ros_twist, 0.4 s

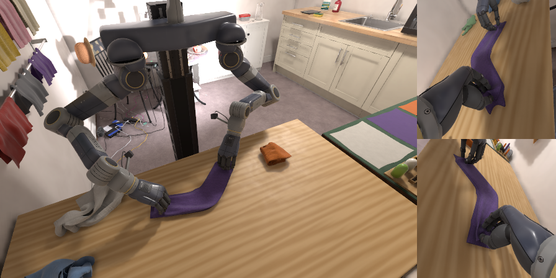R 421 -255 802, 1 3 -100, 45 89 4, 14, tips 15 32 124, 21 61 125, 4 62 125, -12 62 122, -28 64 109. L 354 48 802, 3 -3 -100, -66 75 -4, 15, tips 15 -32 125, 21 -62 126, 4 -62 125, -13 -62 122, -28 -64 109. Base. Camera 840 -225 1449, -68 29 -67, 41 91 -3

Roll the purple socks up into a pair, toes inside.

right_twist: {linear: {x: -0.003, y: -0.003, z: 0.001}, angular: {x: 0.00, y: 0.00, z: 0.00}}
right_gripper: {position: 0.023}
right_thumb: {thumb_x: 0.000, thumb_y: -0.006, thumb_z: 0.000}
right_index: {index_x: 0.000, index_y: 0.007, index_z: 0.000}
right_middle: {middle_x: 0.000, middle_y: 0.006, middle_z: 0.000}
right_ring: {ring_x: 0.000, ring_y: 0.007, ring_z: 0.000}
right_little: {little_x: -0.001, little_y: 0.006, little_z: 0.000}
left_twist: {linear: {x: -0.004, y: 0.004, z: 0.000}, angular: {x: 0.00, y: 0.00, z: 0.00}}
left_gripper: {position: 0.023}
left_thumb: {thumb_x: 0.000, thumb_y: 0.005, thumb_z: -0.001}
left_index: {index_x: 0.000, index_y: -0.008, index_z: 0.000}
left_middle: {middle_x: 0.000, middle_y: -0.010, middle_z: 0.000}
left_ring: {ring_x: 0.000, ring_y: -0.008, ring_z: 0.000}
left_little: {little_x: -0.001, little_y: -0.008, little_z: 0.000}
cmd_vel: {linear: {x: 0.000, y: 0.000}, angular: {z: 0.000}}
